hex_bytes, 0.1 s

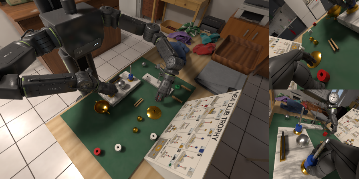R -119 575 424, -2 95 30, 100 0 6, 22, tips 12 20 104, 19 55 105, 5 54 105, -8 36 47, -18 35 43. L 165 597 415, 0 100 0, 45 0 89, 54, tips 12 -5 105, 20 -72 106, 5 -72 105, -8 -34 55, -18 -33 50. Base. Camera 657, 2 79 61, 100 -3 0

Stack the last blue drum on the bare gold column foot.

800800800800800800EB1800800800800800800800800800800800800800800800800800800800800800536800800800800800800800800800800800800800800800800800800
